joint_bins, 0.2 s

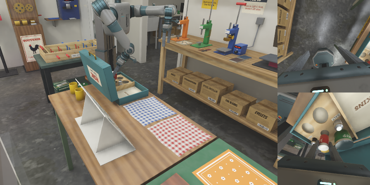R joints -54 123 5 113 -73 62 20, 316 -520 903, -51 -9 -86, 18 -98 0, 43. L joints 95 4 -88 84 -86 93 -100, 596 -89 1092, 0 0 -100, 0 -100 0, 128. Torso joints 782. Base. Camera 1106 -1729 1526, -37 79 -48, 90 43 2

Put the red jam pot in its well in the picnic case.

123 129 129 126 127 125 128 66 128 128 128 128 128 128 128 255 128 128 128 128
